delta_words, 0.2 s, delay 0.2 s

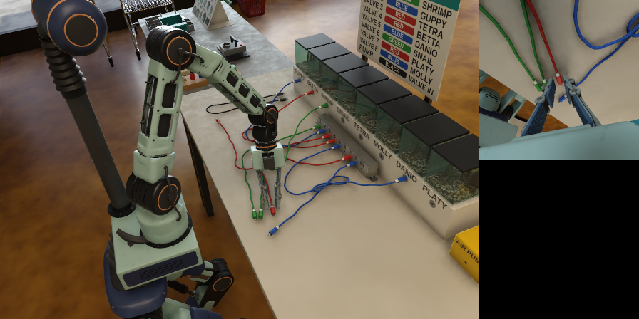R 8 891 868, 2 94 -34, 100 0 7, 22. Base. Camera 929, -7 63 77, 99 10 0

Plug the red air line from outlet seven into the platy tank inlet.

R right 1 down 14 away 1 tipaway 0
